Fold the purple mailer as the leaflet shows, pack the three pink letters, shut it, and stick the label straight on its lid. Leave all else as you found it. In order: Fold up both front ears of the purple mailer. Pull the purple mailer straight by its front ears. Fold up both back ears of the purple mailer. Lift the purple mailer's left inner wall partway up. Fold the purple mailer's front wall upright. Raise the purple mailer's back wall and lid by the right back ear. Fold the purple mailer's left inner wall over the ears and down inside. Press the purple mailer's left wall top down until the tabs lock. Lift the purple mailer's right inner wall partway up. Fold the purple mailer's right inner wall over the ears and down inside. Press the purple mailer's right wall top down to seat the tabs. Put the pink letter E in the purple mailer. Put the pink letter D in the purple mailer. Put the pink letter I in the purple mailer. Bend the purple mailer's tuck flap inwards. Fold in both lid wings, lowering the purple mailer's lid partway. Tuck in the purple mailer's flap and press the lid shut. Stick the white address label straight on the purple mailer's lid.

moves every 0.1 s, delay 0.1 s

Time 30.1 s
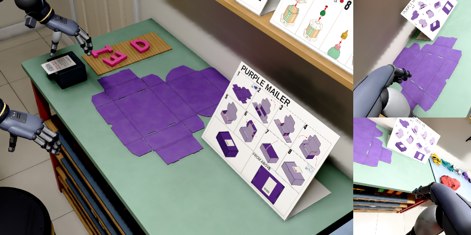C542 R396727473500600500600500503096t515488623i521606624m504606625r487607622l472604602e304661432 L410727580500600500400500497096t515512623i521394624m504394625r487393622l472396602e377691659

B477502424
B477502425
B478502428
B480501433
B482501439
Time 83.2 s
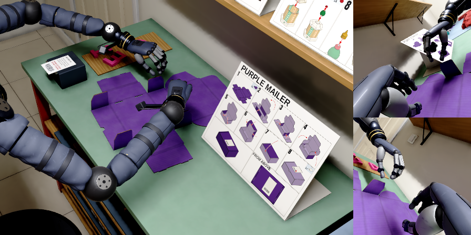C542 R498765576509582557513443581013t515527625i515567626m506543574r490540566l479539559e445751468 L480765613550582472428557540024t515472624i521434626m504434625r487433621l472431609e363727655

hold
R496501500497497500500t500493500i500507500 L491500505500504500500
R488503502491492499500t500484500i500516500 L477499515500511500500
R482503504487490498500t500483500i500516500 L466498524500516500500
R480503505485489499500 L463498526500517500500e480506505
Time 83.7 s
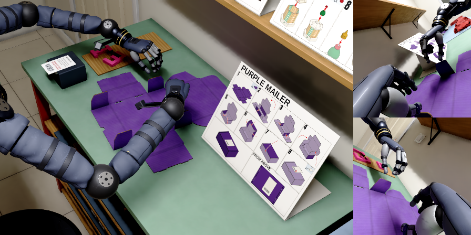C542 R493767577505588547504452588033t515514625i515580626m506543574r490540566l479539559e448748469 L471765619546582466434557550024t515472624i521434626m504434625r487433621l472431609e357731657

R481504504485488499500 L464501525500516500500e483501505
R482505503486488499500 L466505523499514500500e485501504
R482505503486488498500 L465510523499512500500
R481504504485489498500 L463515523500509500500e479510501
R480504504485489499500 L462521523500506501500e478511501
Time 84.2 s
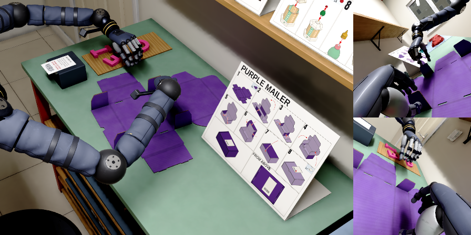C542 R483770578500598522482479596040t515509625i515584626m506543574r490540566l479539559e453740477 L451768631537582456448558563024t515472624i521434626m504434625r487433621l472431609e346733659

R480504504486489499500 L462526523500504501500e477507501
R483508504487490499500 L463526522500503500500e477508500
R487514502490491499500 L463526521500502500500e480510499
R491521501493494499500 L472521517500502501500
R496529501 L487510508
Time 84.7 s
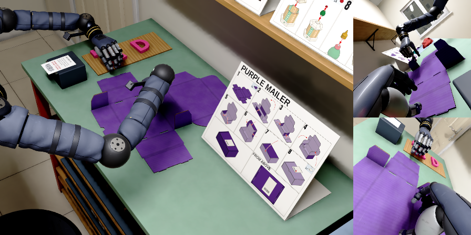C542 R475776579500600500466500594040t515509625i515584626m506543574r490540566l479539559e454737485 L432782643534582454451557566024t515472624i521434626m504434625r487433621l472431609e335738659

R499534500
R501533499e495511500 L501500499500500500500
R500529499
R499523500
R499517500 L500499500
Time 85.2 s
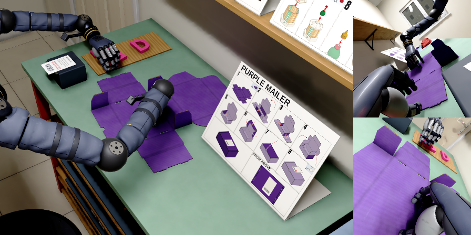C542 R474790579500600501465499594040t515508625i516582626m506543574r490540566l479539559e452742486 L431782643534582454452557566024t515472624i521434626m504434625r487433621l472431609e335738658

R500517498t500502500i499503500
Ri500504500
R501517498t501504500i500505500
Ri500505500
Ri499506500
Rt500505500
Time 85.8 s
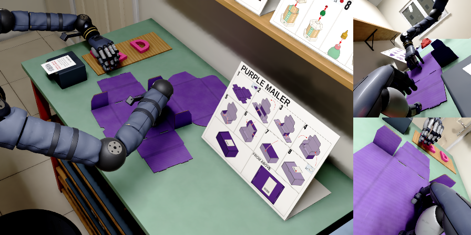C542 R474790579501600501465499594041t515507624i515582625m506543574r490540566l479539559e452743487 L430782643534582454452557566024t515472624i521434626m504434625r487433621l472431609e335738658

Ri499506500 L504502502
Rt501505500i500507500 L504503503
Rt501506500
Rt501506501 L503502502
R500517499i499507500
hold
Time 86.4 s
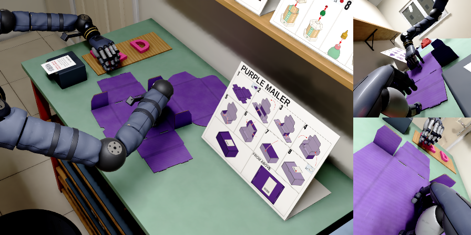C542 R474790579501600501465499594040t515508624i515583625m506543574r490540566l479539559e452742487 L431782643534582454452557566024t515472624i521434626m504434625r487433621l472431609e336738658

Rt501506500i499508500 L503504501
L504510500500502501500
Rt501507500 L505515499500504501500
Ri499508500 L506517498500505500500
L506515498500504500500
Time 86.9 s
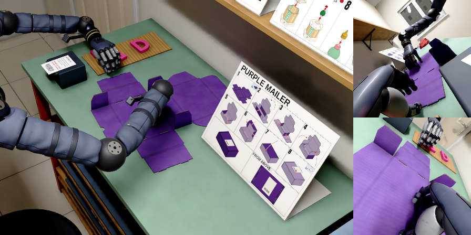C542 R474790579501600501465500594040t515508624i515583625m506543574r490540566l479539559e452742487 L432786643532582453454557568024t515472624i521434626m504434625r487433621l472431609e340741657

Ri499508500 L506509496
L506504494
Ri499509501 L506503493t500502501
Rt501507501 L506503493t500503501
Ri499509500 L506504493
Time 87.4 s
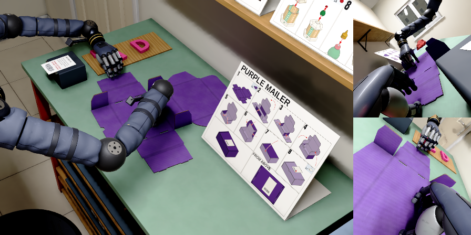C542 R474790579501600501465499594039t515509624i515583626m506543574r490540566l479539559e452743486 L434788640531582452456557569024t515473625i521434626m504434625r487433621l472431609e342742656

Ri499510499 L506505494
Rt501507500i500502500 L505504495
Rt501516498i501489499m500500497r500501498l500501498 L504502495t501496499
Rt502525496i502480497r500500497l501500497 L504499497t501495499
Rt502523497i502482497m500500497r500500497l501500497 L504495498498501500500t502492499
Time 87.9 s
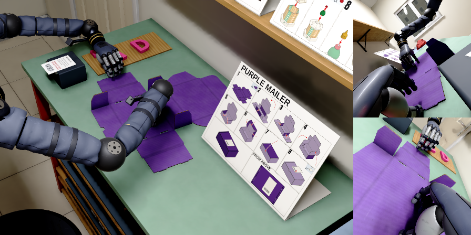C542 R474790579501600501465499594040t515508625i515583626m506543574r490540565l479539559e452743487 L434787639531583453456556570030t514478625i521434626m504434625r487433621l472431609e341741656

Rt501514499i501488499m500500497r500500497l501500498 L503491499t502491499
Rt500504501i500501501m500500497r500500497l500500498 L503490499t502489498
Rt500499501i499507502m500500497r500500497l500500498 L503490497t502489498
Rt500497501i499509502m500500497r500500497l500500498 L504491496t502488498e498493503
Rt500496500i499511501m500500497r500501498l500501498 L505491494t502488498
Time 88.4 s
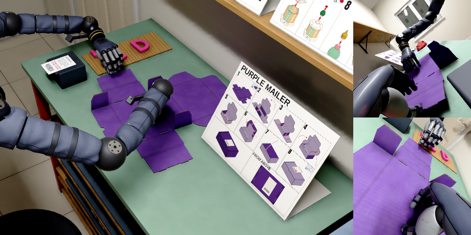C542 R474790579501600500466500594023t515518624i516569624m506543568r490540560l479539555e452742487 L434782639531582452456557570029t514477625i521434626m504434625r487433621l472431609e340740657

Rt500495500i499512501m500501499r499502500l500501499 L506491492t502487498
Rt500495501i499513502m500500501r499501501l500501501 L507492491t502487497
Rt500494501i499513502m500500503r500500503l500500502 L508492490t503487497
Ri499514502m500500503l500499503 L508493488t503487497
Rt500494501m500500503r500500503 L508496488
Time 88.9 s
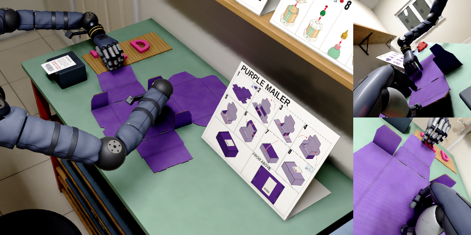C542 R474790579501600500466500594024t515517623i516569624m506544568r490541560l478540554e452742487 L435777636531582452456557570025t515474624i521434626m504434625r487433621l472431609e340737658

Rl501500502
Rm500500502r500500502
Rt500493501m500500502 Lt501500501
Ri499513501l500500501 Lt501504502
Lt501506503
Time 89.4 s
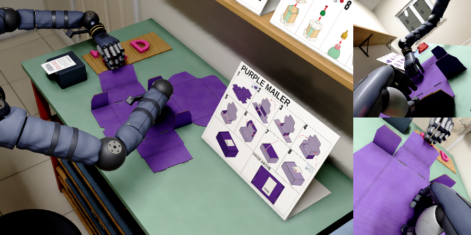C542 R474790579501600501466500594024t515518624i516570624m506544571r490541564l479540557e452742487 L437774634531582452457557570013t516462621i521434626m504434625r487433621l472431609e340737658

Rr500499501 Lt501508503
Lt501509502
Rm500500501 Lt501509502
Lt501507501
L503507498t501504501
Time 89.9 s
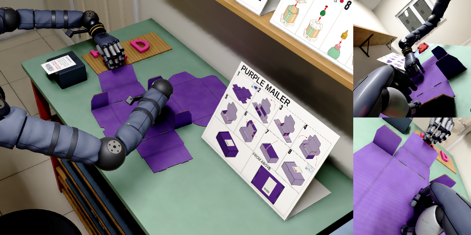C542 R474790579501600501466500594026t515517624i516573624m506544572r490540565l479540558e452742487 L436774634531582452457557570023t515472624i521434626m504434625r487433621l472431609e340737658

L498514508
L492522519t502497500
L492526521t502496500
L495527515t500497499
L500524506t499498499
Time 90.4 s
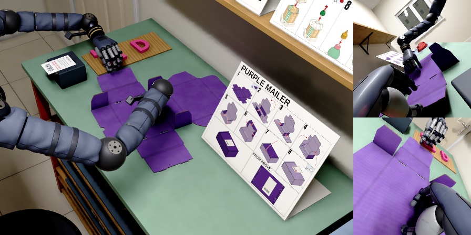C542 R474790579501600500465500594026t515517624i516574624m506544573r490540565l479540558e452742487 L433781640531582451457557569026t516475625i521434626m504434625r487433621l472431609e340739657

L504517499
L506510493t499499500
L508505489e501500500
L507502491499500499500
L505500496497500498500t500503501
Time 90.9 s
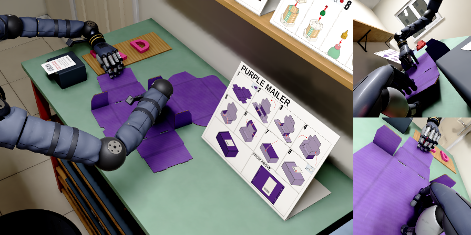C542 R474790579501600501465500594026t515517624i516574624m506544573r490540565l479540558e452742487 L434788639531582451457558569022t515471624i521434626m504434625r487433621l472431609e342742655

L503500499496500498500
L503500499496500498500t500502500
hold
Lt500500499
Lt500499500
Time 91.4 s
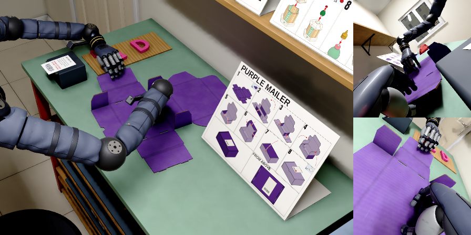C542 R474790579501600500465500594026t515517624i516574624m506544573r490540565l479540558e452742487 L435788637534578447459563566024t515473624i521434626m504434625r487433621l472431609e343744655

hold
Lt500497500i500505500m500503500r500503500l500504500
Lt500495500i500506500m500505500r500505500l500505500
L502501501t500495500i500507500m500505500l500505500
Lt500496500i500507500m500505500r500505500l500505500
Lt500495500i500507500m500505500r500505500l500505500
Lt500495500i500507499m500505500r500505500l500505500
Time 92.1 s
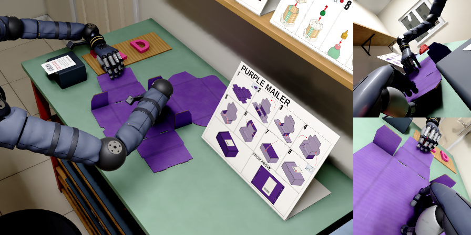C542 R474790579501600500465500594026t515517624i516574624m506544573r490540565l479540558e452742487 L435787637534578447459563566011t515468624i521443626m504440625r487440622l472438609e342744655

Lt500495500i500506499m500505500r500505500l501505500
Lt500501500i500502499m500506500r500505500l501505500
Lt500498499i499503499m500501499r501507500l500506500
Lt502483494i499510496m501503498r501507500l500506500
Lt504467486i498517493m501506496
